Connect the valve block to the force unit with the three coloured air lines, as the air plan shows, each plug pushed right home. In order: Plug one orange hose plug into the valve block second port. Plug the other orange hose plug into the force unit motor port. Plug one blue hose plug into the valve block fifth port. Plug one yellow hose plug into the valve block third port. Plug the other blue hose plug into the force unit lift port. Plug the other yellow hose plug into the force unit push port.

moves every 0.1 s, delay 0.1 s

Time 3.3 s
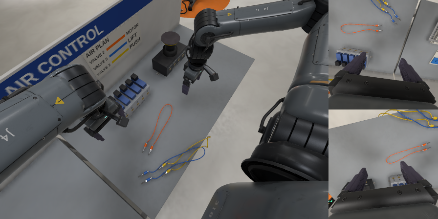C564 R532649354500600500441500419094e599554341 L454629294500600500441500419094e448523225

hold
B501496505
B503486519
B506473536
B510462550
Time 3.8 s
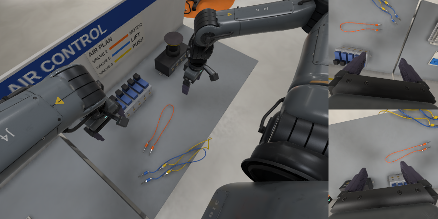C564 R529648355500600500442500418094e598553341 L452628295500600500442500419094e446522226

B512455560
B513453563
B512455560
B510461551
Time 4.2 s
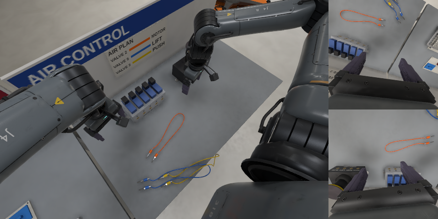C564 R526648358500600500445500417094e594552348 L451627296500600500445500417094e448522226

B507472538
B503485520
hold
hold
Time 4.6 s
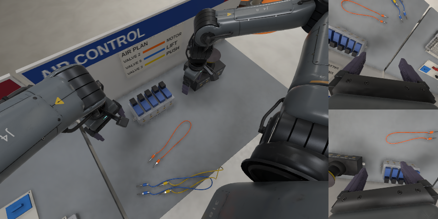C564 R532650349500600500440500420094e599555335 L454630291500600500440500420094e447524221

hold
hold
hold
hold
hold
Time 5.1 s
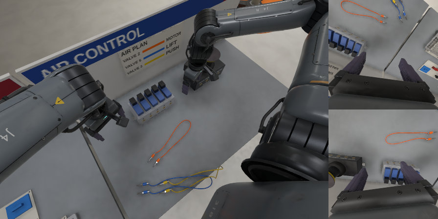C564 R532650349500600500440500420094e599555336 L454630291500600500440500420094e447524222

R501503500500499500500
R503508499499498501500
R504514498498496502500e510516498
R504520497498494503500e512521497
R503526493498492504500e512527496
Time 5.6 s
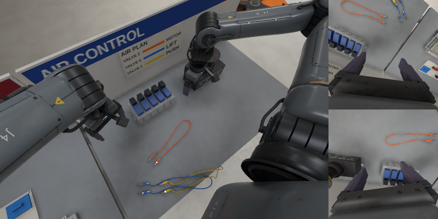C564 R534655349498600498444497417094e602561335 L454630291500600500440500420094e447524222

R500532488497490505500e512534495
R495538483497487506500e509539495 Le500500500
R489542477497484507500e505545494
R480543469496482507500e498548495
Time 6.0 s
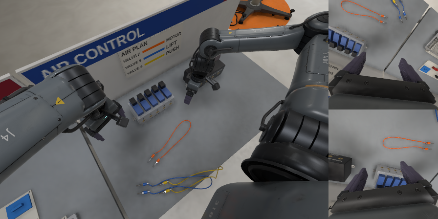C564 R534668344492599493457491410094e606573333 L454630291500600500440500420094e447525222

R475544462496479507500e491549495
R466541457498476509500e484548495
R461538451499474509500e478547495
R457532447500472509500e471544496
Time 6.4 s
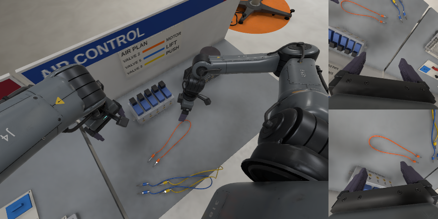C564 R522687328484597484490482402094e602595331 L454630291500600500440500420094e447524222

R455526446500471509500e466540496
R456521447501470509500e462534496
R459516450503471509500e462528496
R463511454504473508500e463522496
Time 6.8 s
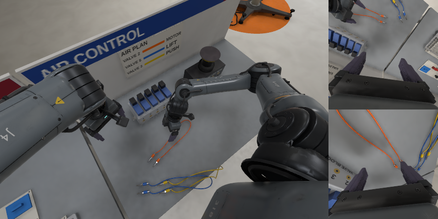C564 R500700301479595475541486410094e583616329 L454630291500600500440500420094e447524222

R470507459504476507500e466517497
R475504466504480506500e471512497
R481503474504484505500e476508498
R487501482503488504500e483504499
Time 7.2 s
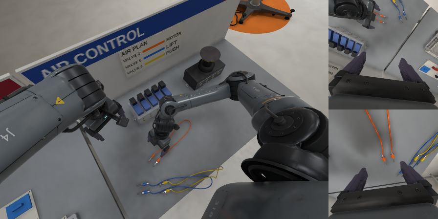C564 R488703286479594474568495427094e572621327 L454630291500600500440500420094e447524222

R493500490501493502500
hold
R500500500500500500500
hold
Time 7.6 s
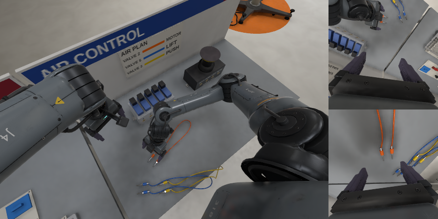C564 R484703280478594474577500436094e566623327 L454630291500600500440500420094e447524222

hold
R500504500500500500460
R500507500500500500460
R500512499500500500460
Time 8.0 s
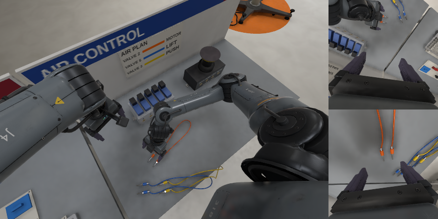C564 R484704281478594474577500436094e567623327 L454630291500600500440500420094e447524222

R500517500
R500520500500500500460
R500520500500500500460
R500520500500500500470
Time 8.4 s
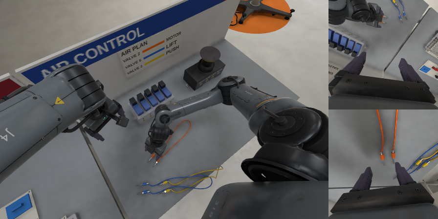C564 R484712280479594474577500436051e566626324 L454630291500600500440500420094e447524222

R500521500
R500521500
R500519499
R500513500
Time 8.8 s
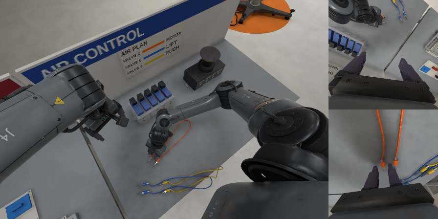C564 R484721280479594474577499436028e565629321 L454630291500600500440500420094e447524222

R500508501
R500504501
hold
hold
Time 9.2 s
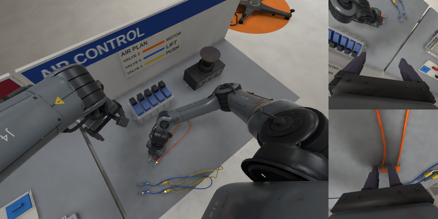C564 R484724280479594474577500436028e565630321 L454630291500600500440500420094e447524222

R500500500500500500472
hold
hold
hold
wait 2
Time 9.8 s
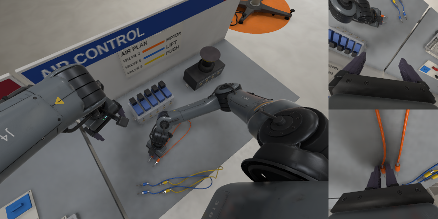C564 R485724280479594474577500436013e565630321 L454630291500600500440500420094e447524222

hold
hold
hold
R500495500
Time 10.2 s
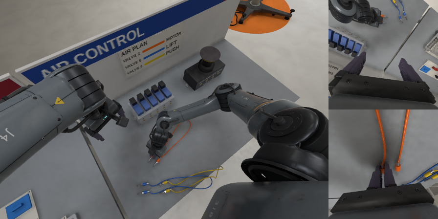C564 R484724280479594474577500436012e565630321 L454630291500600500440500420094e447524222

R500489500500501500500
R500484503500504500500
R501480506500508500500
R502479511500515500500
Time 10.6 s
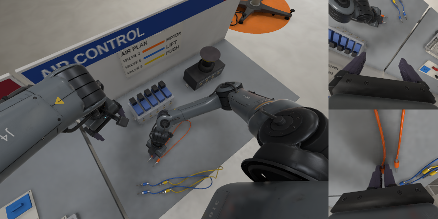C564 R484720281478594475575500434012e566628322 L454630291500600500440500420094e447524222

R503481515500521500500
R504485518500525500500
R504487520500528500500
R504489521500529501500
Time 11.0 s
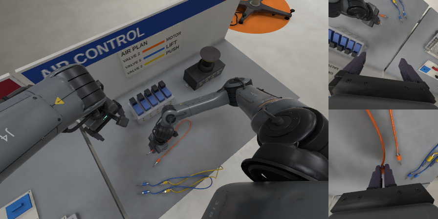C564 R486712287471594482552500415012e574625324 L454630291500600500440500420094e447524222

R504491521500529501500
R504493521500529500500e512494501
R504494521500529500500
R505495521500529500500
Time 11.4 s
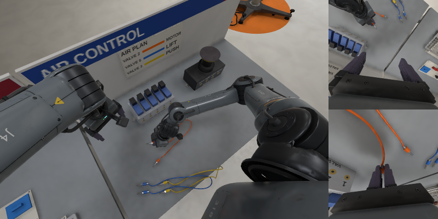C564 R488708296466594496510500400012e581622324 L454630291500600500440500420094e447524222

R506497521500529500500
R506501522501529500500
R506504522501528500500
R506507520500528500500
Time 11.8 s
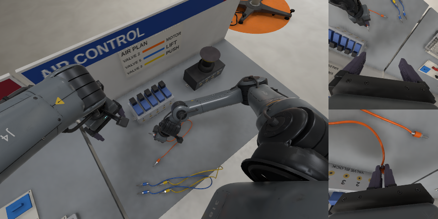C564 R490707307468594514460500408012e585623322 L454630291500600500440500420094e447524222

R506508520500528500500
R504509521500526500500
R502511522500522500500e493509494
R497511520501516500500e490508497
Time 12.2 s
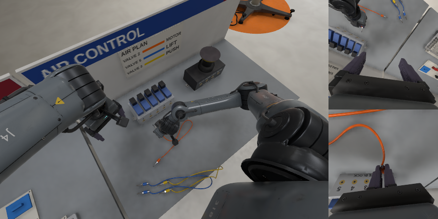C564 R493710315475594524430499429012e585627319 L454630291500600500440500420094e447524222

R494510518501510500500e490506497
R493508515500505500500e491504498
R493505513
R493502510
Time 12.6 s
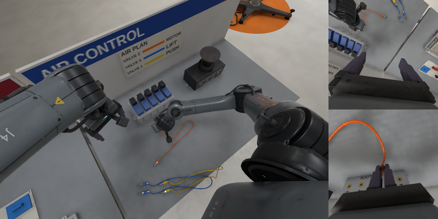C564 R491715323480594528419500442012e581629318 L454630291500600500440500420094e447524222

R495500506
R497500503
hold
hold
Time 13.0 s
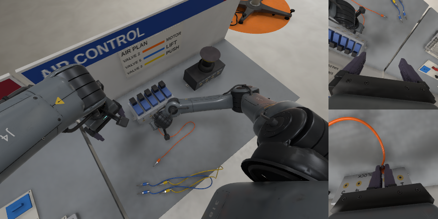C564 R488715326480594528419500442012e579630318 L454630291500600500440500420094e447524222

hold
R499500503
R498500505500501500500
R497499506
R496499505
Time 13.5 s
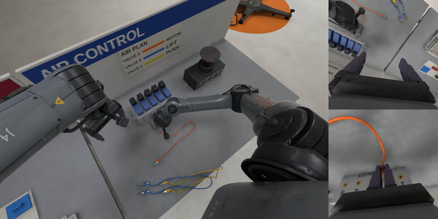C564 R488715328480594528418500442012e578630318 L454630291500600500440500420094e447524222

R496500505
R496500504
R498500503
hold
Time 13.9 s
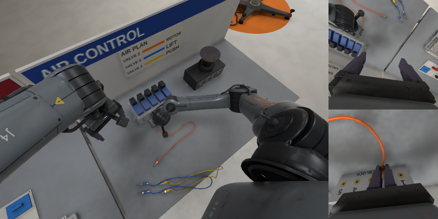C564 R486715330480594528418500443012e577630318 L454630291500600500440500420094e447524222

hold
hold
R498499504
R496499507
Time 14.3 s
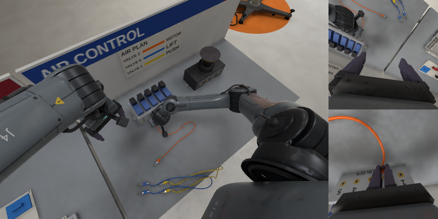C564 R486715330480594528418500443012e577630318 L454630291500600500440500420094e447524222

R494498509
R493498510
R492497512501500500500
R492497512
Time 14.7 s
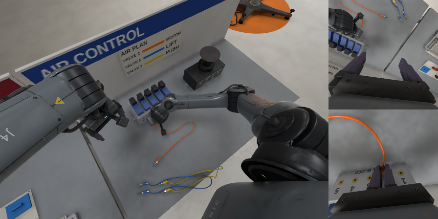C564 R484715332480594527418500442012e574630319 L454630291500600500440500420094e447524222

R491497514
R490496515
R491496513
hold
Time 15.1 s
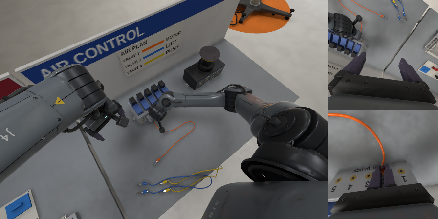C564 R483715335481595527419500442012e572631319 L454630291500600500440500420094e447524222

R496498506
R498499503
R500499500
R502500498
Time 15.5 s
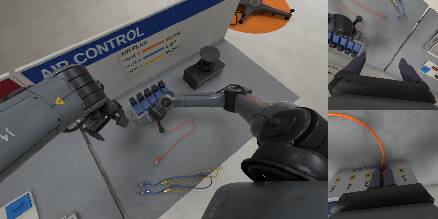C564 R483715335481594527418500442012e572631319 L454630291500600500440500420094e447524222

hold
hold
R502500498500500500516
hold
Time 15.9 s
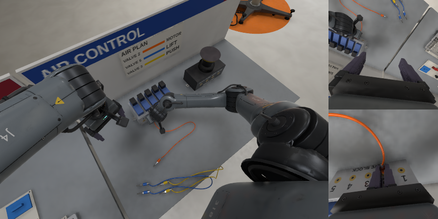C564 R483715335480594528418500442012e574631319 L454630291500600500440500420094e447524222

hold
hold
hold
hold
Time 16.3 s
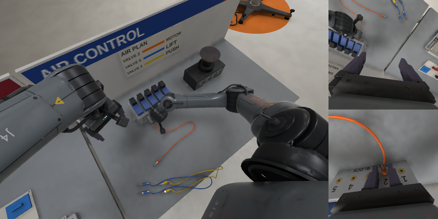C564 R483715334480594528418500442028e574630319 L454630291500600500440500420094e447524222

hold
R501495498
R502490496
R504486492500497500500e505495504
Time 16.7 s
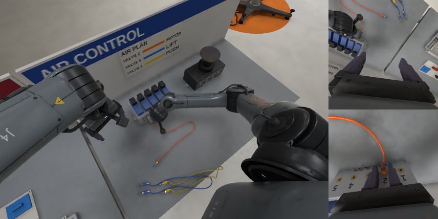C564 R483713334480594528418500442028e574630319 L454630291500600500440500420094e447524222

R505484487500493499500
R505485482500487499500
R504489476499481500500
R504495473499476500500
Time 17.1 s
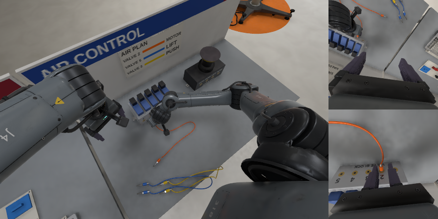C564 R485707327476594525428500431028e577628320 L454630291500600500440500420094e447524222

R503499471499473499500
R502500470499471499500
R502500471500471500500
R503501471500471500500
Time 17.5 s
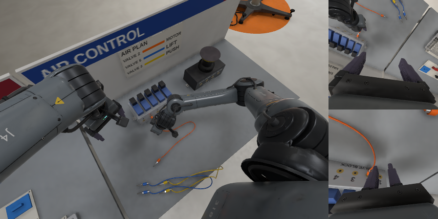C564 R487706314469594513463500407028e581624323 L454630291500600500440500420094e447524222

R503501470499471499500
R503500471499472499500
R503500471500472499500
R504501470500471499500e493498504
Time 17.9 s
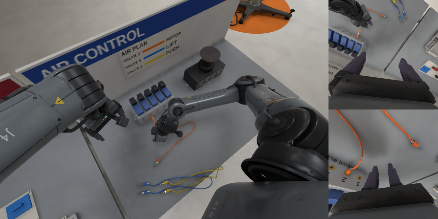C564 R488706301468595498506500400028e582623324 L454630291500600500440500420094e447524222

R504501470500471499500
R504500471500472499500
R505501471500472499500
R505502472500473500500
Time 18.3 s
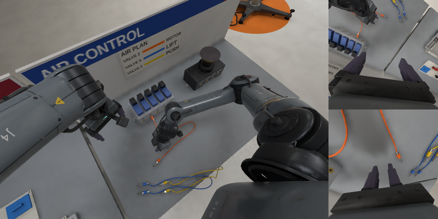C564 R490707288473595485548500412028e578623325 L454630291500600500440500420094e447524222

R505504473500476500500
R504507477500482499500
R503510482500487499500
R502510489500493500500
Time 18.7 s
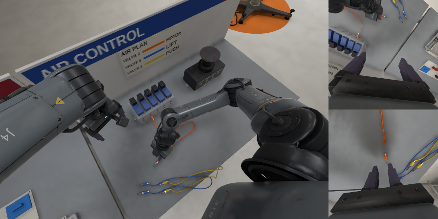C564 R492709277480595478574500433028e573626324 L454630291500600500440500420094e447524222

R501507493
R501504497
hold
hold
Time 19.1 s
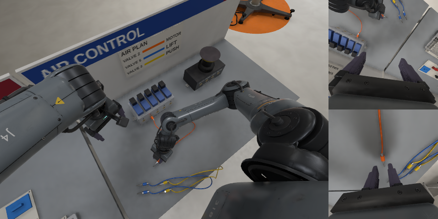C564 R492712274480595477577500436028e572628322 L454630291500600500440500420094e447524222

hold
R500504500
R500509500
R501515500500502499500
R501520501
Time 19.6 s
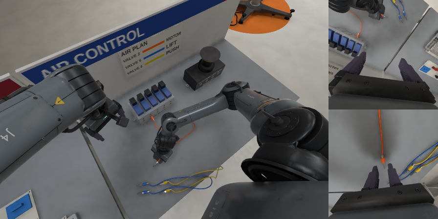C564 R492715274480595477576500435028e572628322 L454630291500600500440500420094e447524222

R501520500500501500500
R501517500500501500500
R501512501
R500507500
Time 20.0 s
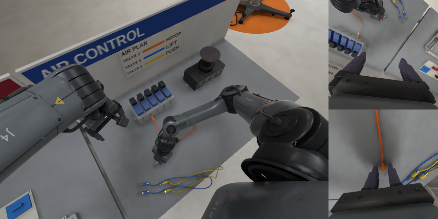C564 R493723274481595477575499434028e571631319 L454630291500600500440500420094e447524222

R500503500
hold
R500500500
R500500500500500500472
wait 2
